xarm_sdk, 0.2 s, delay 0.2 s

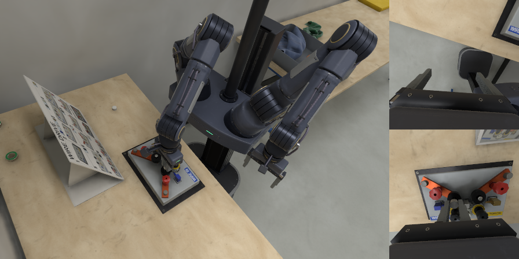R 431 54 944, -1 0 -100, -21 -98 0, 20. L 241 331 994, 0 0 -100, 0 -100 0, 110. Base. Camera 834 376 1791, -55 -33 -77, -65 75 15
right.set_servo_cartesian([431.3, 54.4, 944.1, -179.9, 0.5, -12.0])
right.set_gripper_position(154)
left.set_servo_cartesian([240.7, 330.6, 994.2, 180.0, 0.1, 0.0])
left.set_gripper_position(850)
base.move(0.0, 0.0, 0.0)

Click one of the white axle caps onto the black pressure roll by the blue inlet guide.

right.set_servo_cartesian([432.0, 54.4, 940.8, -179.9, 0.5, -12.0])
right.set_gripper_position(0)
left.set_servo_cartesian([240.8, 330.7, 994.1, 180.0, 0.1, 0.0])
